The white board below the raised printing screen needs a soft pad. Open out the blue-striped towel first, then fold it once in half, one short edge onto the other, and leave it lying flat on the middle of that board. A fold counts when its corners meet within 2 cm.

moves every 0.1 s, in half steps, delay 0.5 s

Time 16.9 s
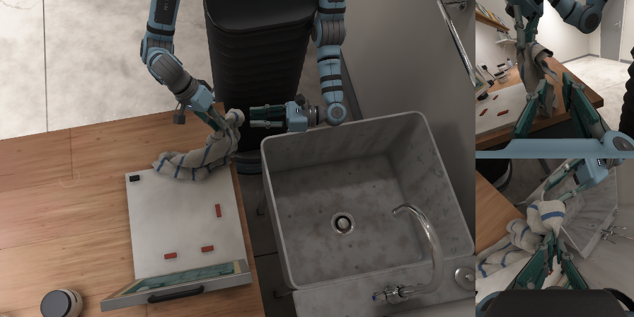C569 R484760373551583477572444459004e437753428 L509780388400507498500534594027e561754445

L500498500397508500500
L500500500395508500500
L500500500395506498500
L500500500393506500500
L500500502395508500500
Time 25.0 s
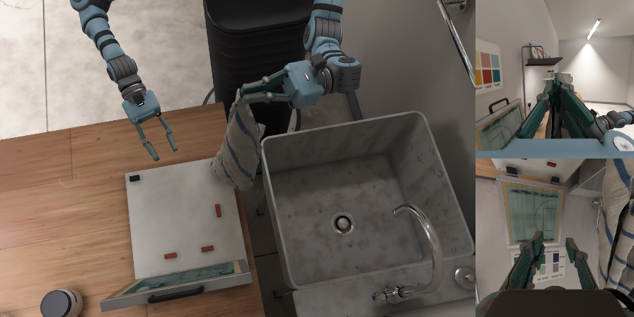C569 R449745349547525416587502549040e395728452 L502679351410473464463500593001e550728421

hold
hold
hold
hold
hold
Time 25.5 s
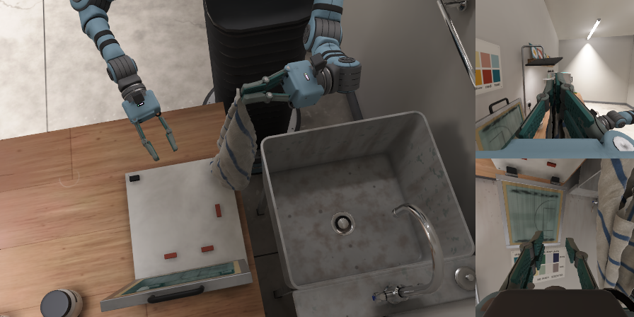C569 R449745349547525416587502549040e395728452 L502679351410473464463500593001e550728421

hold
hold
hold
hold
hold
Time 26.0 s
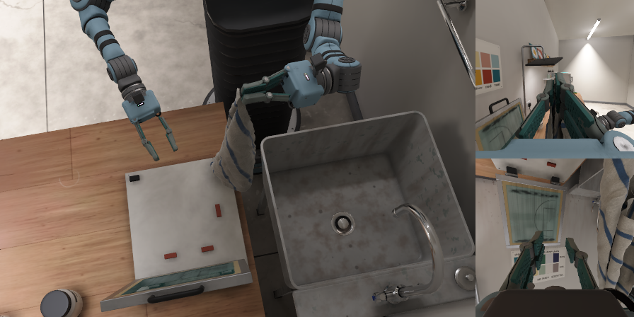C569 R449745349547525416587502549040e395728452 L502679351410473464463500593001e550728421

hold
hold
hold
hold
hold
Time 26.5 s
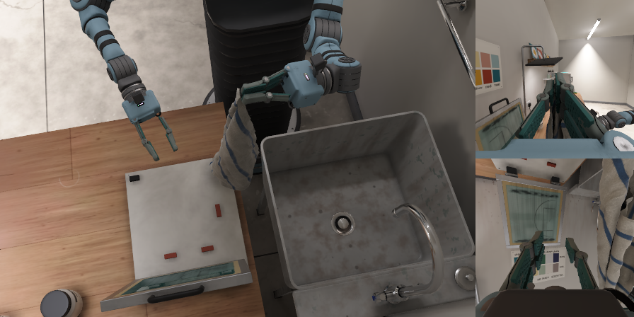C569 R449745349547525416587502549040e395728452 L502679351410473464463500593001e550728421

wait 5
R500498500
Re494498497 L500498500e500504498
Re489496494 Le501508494
Re485496492 Le501512492
Re483494492 Le501514490
Re483492490 Le501514490
Re485490492 Le501514492
Re489492492 L502498502e501512494
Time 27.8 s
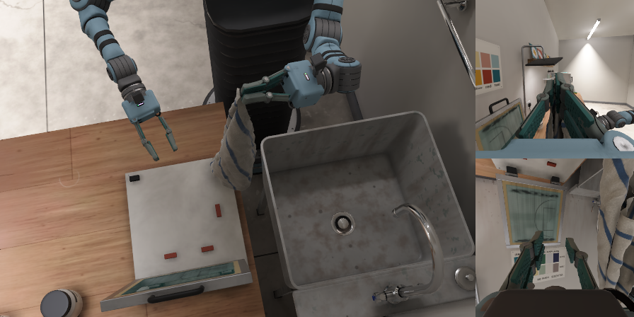C569 R449745349548525416587501549040e394728451 L502679351410473464463500593001e550729421

R500500500 Le500508498
hold
hold
hold
hold
